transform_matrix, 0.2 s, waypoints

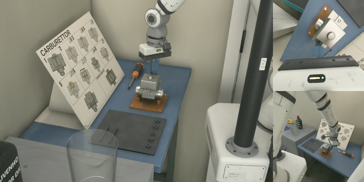R 319 393 85, 0 1 -100, -49 87 1, 0. Base. Camera -892 428 699, 87 2 -49, 3 -100 2
matrix: -0.874 -0.486 0.004 0.319 -0.486 0.874 0.013 0.393 -0.010 0.009 -1.000 0.085; gripper: 0.000
base: 0.000 0.000 0.000

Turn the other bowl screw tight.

matrix: -1.000 0.027 0.007 0.315 0.027 1.000 0.003 0.391 -0.007 0.004 -1.000 0.070
